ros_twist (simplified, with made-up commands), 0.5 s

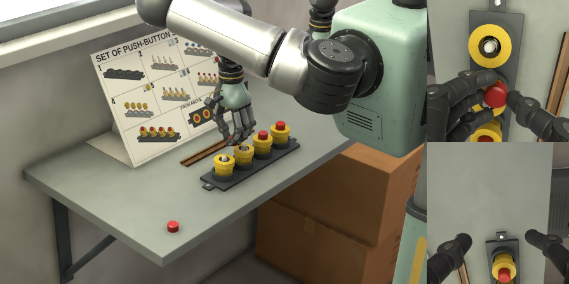R 416 -252 154, 1 0 -100, -100 -1 -1, 55, tips 0 -37 145, 23 103 129, 0 36 147, -23 100 131. L 427 67 99, -9 1 -100, 100 1 -9, 20, tips 0 17 144, 23 -10 145, 0 -21 148, -23 -11 145. Base. Camera -557 1239 942, 58 -65 -49, -73 -68 3

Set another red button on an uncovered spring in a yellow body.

right_twist: {linear: {x: 0.000, y: -0.001, z: 0.000}, angular: {x: 0.00, y: 0.00, z: 0.00}}
right_gripper: {position: 0.055}
right_thumb: {thumb_x: 0.000, thumb_y: 0.000, thumb_z: 0.000}
right_index: {index_x: 0.000, index_y: 0.000, index_z: 0.000}
right_middle: {middle_x: 0.000, middle_y: 0.000, middle_z: 0.000}
right_ring: {ring_x: 0.000, ring_y: 0.000, ring_z: 0.000}
left_twist: {linear: {x: -0.021, y: -0.053, z: 0.001}, angular: {x: -0.01, y: 0.00, z: 0.00}}
left_gripper: {position: 0.005}
left_thumb: {thumb_x: 0.000, thumb_y: 0.000, thumb_z: 0.000}
left_index: {index_x: 0.000, index_y: 0.000, index_z: 0.000}
left_middle: {middle_x: 0.000, middle_y: 0.002, middle_z: -0.001}
left_ring: {ring_x: 0.000, ring_y: 0.000, ring_z: 0.000}
cmd_vel: {linear: {x: 0.000, y: 0.000}, angular: {z: 0.000}}
